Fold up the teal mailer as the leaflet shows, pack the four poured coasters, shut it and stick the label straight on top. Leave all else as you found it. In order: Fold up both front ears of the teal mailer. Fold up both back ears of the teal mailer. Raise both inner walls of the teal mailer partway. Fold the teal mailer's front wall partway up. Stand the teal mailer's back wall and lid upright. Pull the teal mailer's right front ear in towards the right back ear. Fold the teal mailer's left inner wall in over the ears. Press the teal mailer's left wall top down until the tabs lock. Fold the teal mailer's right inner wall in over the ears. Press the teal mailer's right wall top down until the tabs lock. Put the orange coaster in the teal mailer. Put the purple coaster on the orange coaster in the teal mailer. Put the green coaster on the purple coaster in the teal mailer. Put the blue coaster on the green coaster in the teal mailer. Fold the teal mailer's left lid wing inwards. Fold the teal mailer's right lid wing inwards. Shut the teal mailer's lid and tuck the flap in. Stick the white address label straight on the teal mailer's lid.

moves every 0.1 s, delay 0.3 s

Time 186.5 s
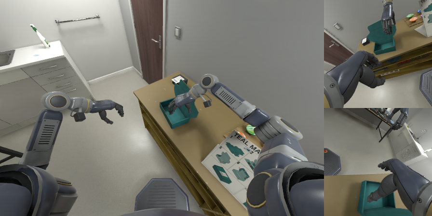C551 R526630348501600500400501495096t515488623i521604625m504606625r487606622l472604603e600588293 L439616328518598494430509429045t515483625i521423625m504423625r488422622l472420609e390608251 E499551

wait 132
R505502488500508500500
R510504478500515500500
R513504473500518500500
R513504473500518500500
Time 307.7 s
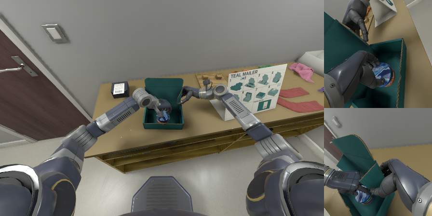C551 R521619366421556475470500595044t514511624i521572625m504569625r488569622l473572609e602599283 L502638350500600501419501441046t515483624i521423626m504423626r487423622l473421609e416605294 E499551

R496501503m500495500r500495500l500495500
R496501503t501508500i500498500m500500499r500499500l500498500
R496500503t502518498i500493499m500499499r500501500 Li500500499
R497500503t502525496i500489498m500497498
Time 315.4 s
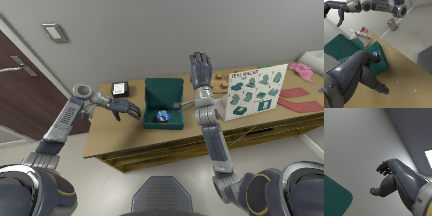C551 R532564363502521598486403521058t515510625i521583625m504584625r487583622l472586609e564632257 L453624333521598500402521498096t515512623i521396625m504394626r487393621l472395602e392604268 E499551

hold
R502500498
hold
hold
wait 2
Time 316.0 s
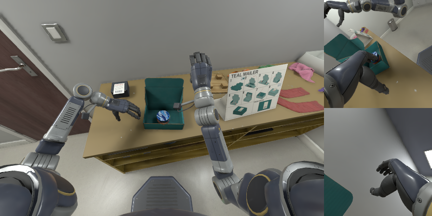C551 R533564363502521598486403521058t515510625i521583625m504584625r487583622l472586609e564632257 L453624333521598500402521498096t515512623i521396625m504394626r487393621l472395602e392604268 E499551

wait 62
R483499502 L504507510
R465499505 L508514521
R457499507 L510517525
R458499508e495492530 L509516524
R458498506e494490532 L507516516
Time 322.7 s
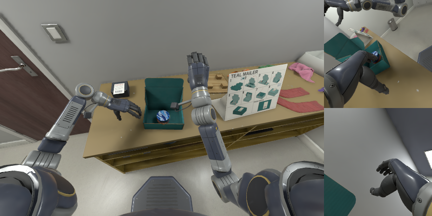C551 R527564364501521598486403521058t515510625i521583625m504584625r487583622l472586609e563632259 L454626336521598500402521498096t515512623i521396625m504394626r487393621l472395602e393604270 E499551

R459498505 L504515507
R458499506 L501514501
R458499506 L499512500
R459500506 L499513499
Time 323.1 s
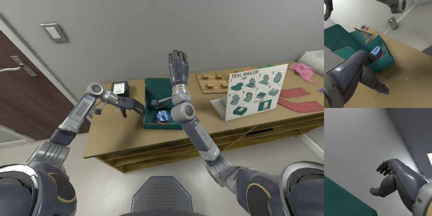C551 R507564367502521598486403521058t515510625i521583625m504584625r487583622l472586609e559627273 L457634345521598500402521498096t515512623i521396625m504394626r487393621l472395602e398604277 E499551

R462502506 L499514499i500499500m500504501
R469507505 L499514499
R477511503 Lm501508502e499498501
R488508501 Lm501510503
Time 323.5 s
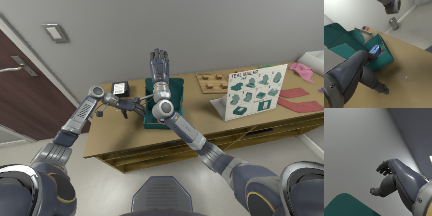C551 R491564370502521598486403521058t515510625i521583625m504584625r487583622l472586609e553623283 L457637346524597501403524498096t515512623i521393624m504389624r487393621l472395602e399606277 E499551

L502510499i500505502m500512503
Li500506502m500513503
Lm500514503
Li499507502m500515504
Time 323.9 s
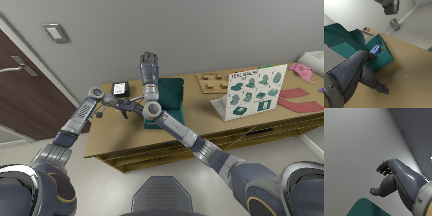C551 R482568371502521598486403521058t515510625i521583625m504584625r487583622l472586609e548621287 L457638346526597502403526498096t515512623i521390623m504387623r487393621l472395602e399606276 E499551

Lm500516504
R501500501 Li499507503m500517504
R501500502 Lm500517504
Lm500518504
Li500507502m500518504
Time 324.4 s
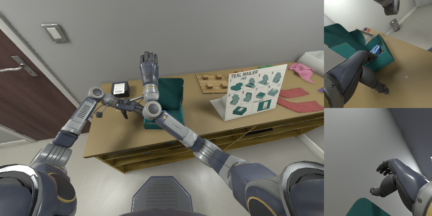C551 R482568371502521598486403521058t515510625i521583625m504584625r487583622l472586609e548621287 L457637346526596502404526498096t515512623i521393623m504389624r487393621l472395602e398606276 E499551

Lm500519503
Lm500520503
hold
Lm500520503
Lm500521503
hold
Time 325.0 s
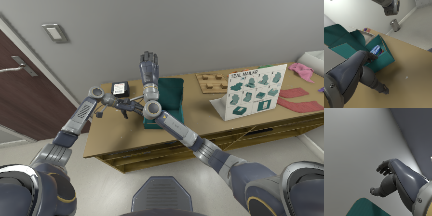C551 R482568372502521598486403521058t515510625i521583625m504584625r487583622l472586609e548621287 L457637346527596502404527499096t515512623i521395624m504391625r487393621l472395602e398606276 E499551

Lm500521503
Li499506502m500522503
Li499507502
Li499508502m500522503
Li500508502m500523503
Li500508502
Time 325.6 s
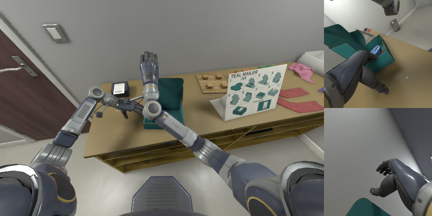C551 R482568372502521598486403521058t515510625i521583625m504584625r487583622l472586609e548621287 L457637346527596502404527499096t515512623i521396625m504392625r487393621l472395602e398606276 E499551

Li500509502m501522502
Lm501522502
Li500510502
Lm500522502
Li499511503
Li499512503m500522502
Li499511503
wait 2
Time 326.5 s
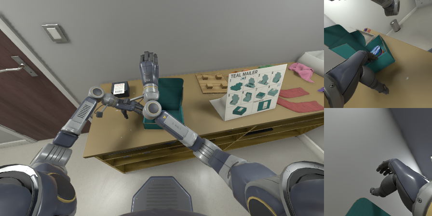C551 R482568372502521598486403521058t515510625i521583625m504584625r487583622l472586609e548621287 L457637346527596502404527499096t515512623i521398625m504394625r487393621l472395602e398606276 E499551

Li500510502
hold
Li500509502m501522502
Lm501522501
hold
Li500510502
hold
hold
Li500510502
hold
hold
hold
hold
hold
hold
Lm501521502
hold
hold
hold
hold
Lm501520502
hold
hold
hold
hold
Li499511502
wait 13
Li498511503m500519502
hold
hold
Li499510502
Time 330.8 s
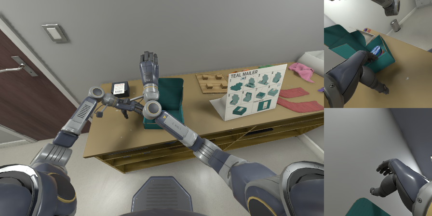C551 R482568372501521598486403521058t515510625i521583625m504584625r487583622l472586609e548621287 L457637346527596502404527499096t515512623i521398625m504394625r487393621l472395602e398606276 E499551

hold
Li500509502
Li500509502
hold
Li500509502m501520501
hold
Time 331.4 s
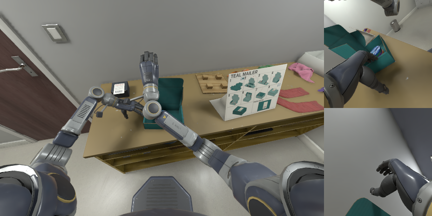C551 R482568372502521598486403521058t515510625i521583625m504584625r487583622l472586609e548621287 L457637346527596502404527499096t515512623i520398625m504394625r487393621l472395602e398606276 E499551

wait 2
R500506500 Li500509502
R500510500
R501511501
R501508500
R500506492 Li500510502
R500504484
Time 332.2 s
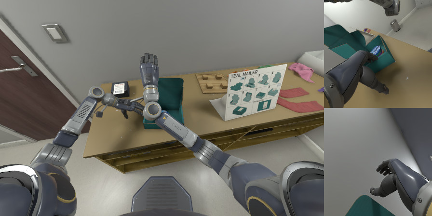C551 R482570372501521598486403521058t515510625i521583625m504584625r487583622l472586609e548621286 L457637346527596502404527499096t515512623i521398625m504393625r487393621l472395602e398606276 E499551

R499506480
R499508479
R499512481t500496500
R499515483t501493500
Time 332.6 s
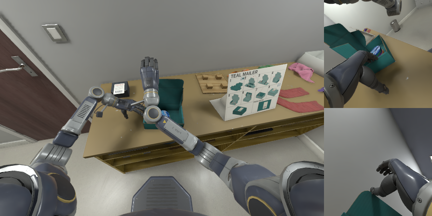C551 R482572367501521598486403521056t515513625i521583625m504584625r487583622l472586609e549624282 L457637346527596502404527499096t515512623i521398625m504394625r487393621l472395602e398606276 E499551

R499519487t501490500
R500523492t501485500e507506488
R500527497t502480500 Li501510502
R500529503497500500500t503473501
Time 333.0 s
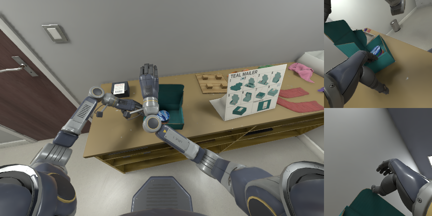C551 R482575360501520598486403520049t514520624i521583625m504584625r487583622l472586609e550627277 L457637346527596502404527498096t515512623i520398625m504394625r487393621l472395602e398606277 E499551

R500528509490500500500t503466501 Lm502519502
R500518510487500500500t503471499
R500509505490500500500t502482498 Li501511503
Rt501488498
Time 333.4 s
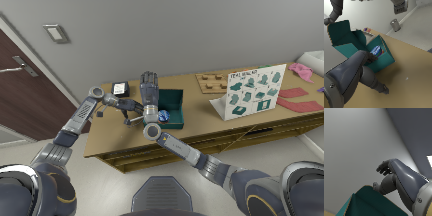C551 R482583356501522598486403522047t514522623i521583625m504584625r487583622l472586609e552629273 L457637347527596502404527498096t515512623i520398625m503394625r487393621l472395602e398606278 E499551

Rt501493499
R500502502t500497500
Rt500499500 Li500510502
Rt499501500
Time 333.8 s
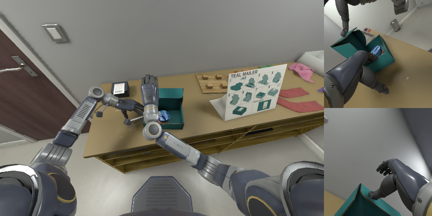C551 R482588357501534594486407534069t517500623i521583625m504584625r487583622l472586609e551629272 L457637346527596502404527498096t515512623i521398625m505393625r487393621l472395602e398606277 E499551

Rt499502499
Rt499503499
Rt500503499
Rt500502500
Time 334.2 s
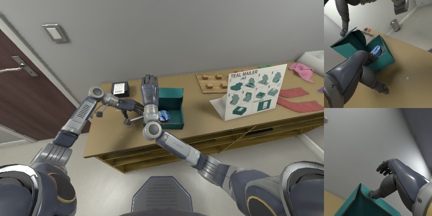C551 R482588357501534594486407534066t516503624i521583625m504584625r487583622l472586609e551629272 L457637346527596502404527498096t515512623i521398625m505393625r487393621l472395602e398606277 E499551

Rt500501500
hold
Rt500499500 Lm500520501
hold
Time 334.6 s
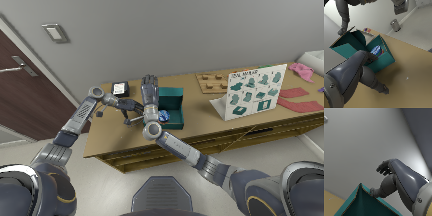C551 R482588357501534594486407534058t515510623i521583625m504584625r487583622l472586609e551629272 L457637346527596502404527498096t515512623i521398625m505393625r487393621l472395602e398606277 E499551

Rt500498501
Rt500497501
hold
Rt500496501
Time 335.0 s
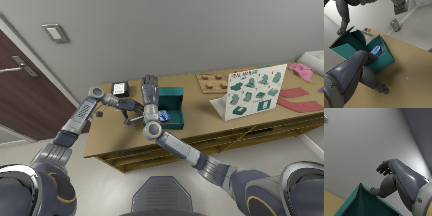C551 R482588358501535594486407534056t515513623i521583625m504584625r487583622l472586609e551629272 L457637346527596502404527498096t515512623i521398625m504394625r487393621l472395602e398606277 E499551

Lm500520502
Rt500495501
hold
Rt500494500
Rt500494500
Rt500494500
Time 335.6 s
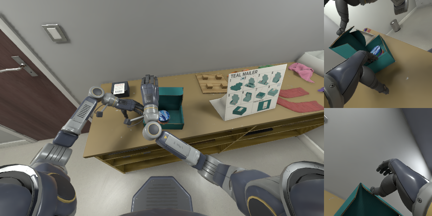C551 R482588358501534594486407534056t515513624i521583625m504584625r487583622l472586609e551629273 L457637346527596502404527499096t515512623i521398625m504394625r487393621l472395602e398606277 E499551

Rt500494500
hold
Rt500494500
hold
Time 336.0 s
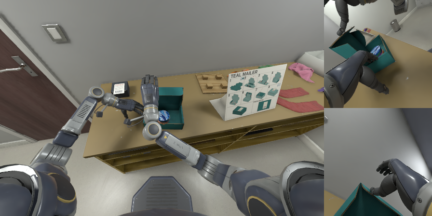C551 R482588358501534594486407534057t515512625i521583625m504584625r487583622l472586609e551629273 L457637346527596502404527499096t515512623i521398625m504394625r487393621l472395602e398606277 E499551

hold
R500501501t500494499
hold
hold
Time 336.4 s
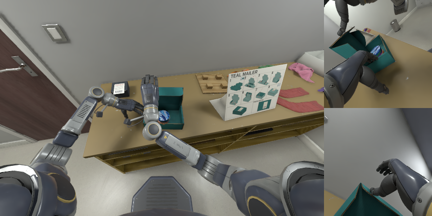C551 R482588358501534594486407534058t515510625i521583625m504584625r487583622l472586609e551629273 L457637346527596502404527499096t515512623i521398625m504394625r487393621l472395602e398606277 E499551

hold
Rt500496500 Lm500519502
hold
Rt500497500
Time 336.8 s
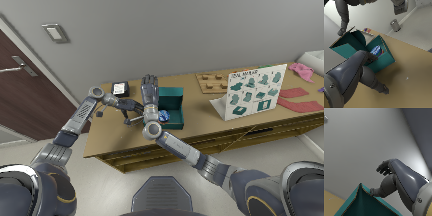C551 R482588358501534594486407534060t515509624i521583625m504584625r487583622l472586609e551629273 L457637346527596502404527499096t515512623i521398625m504394625r487393621l472395602e398606277 E499551

hold
Rt500498500
hold
hold
Rt500498501
hold
Rt499498500
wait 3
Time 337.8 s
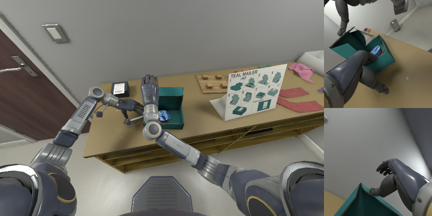C551 R482588358501535594486407534058t515510625i521583625m504584625r487583622l472586609e551629273 L457637346527596502404527499096t515512623i521398625m504394625r487393621l472395602e398606277 E499551

hold
hold
hold
hold
hold
hold
Rt500496500
hold
hold
hold
hold
hold
hold
Rt500495500
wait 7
Rt500495501
hold
hold
hold
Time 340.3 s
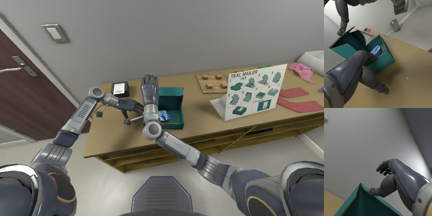C551 R482588358501534594486407534058t515511624i521583625m504584625r487583622l472586609e551629273 L457637346527596502404527499096t515512623i521398625m504394625r487393621l472395602e398606277 E499551

Rt500496499
hold
hold
hold
Rt499496500
hold
hold
hold
Lm499520501
Rt499497499
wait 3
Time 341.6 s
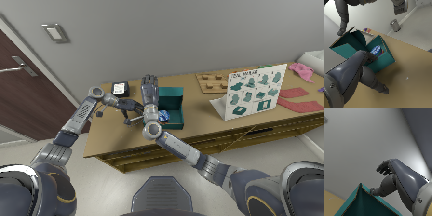C551 R482588358501534594487407534059t515510625i521583625m504584625r487583622l472586609e551629273 L457637346527596502404527499096t515512623i521398625m504394625r487393621l472395602e398606277 E499551

hold
hold
Rt500496501 Lm500519502
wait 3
Rt499496500
hold
Li501511502
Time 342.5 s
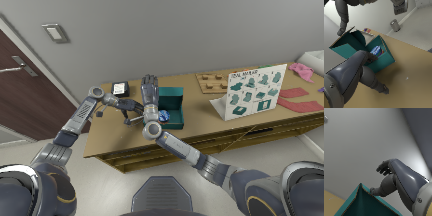C551 R482588358501535594487407534058t515510625i521583625m504584625r487583622l472586609e551629273 L457637346527596502404527499096t515512623i521398625m504394625r487393621l472395602e398606277 E499551

hold
Li502511502
hold
Lm500519502
Rt499496499 Li501511503
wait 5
Li501510502
hold
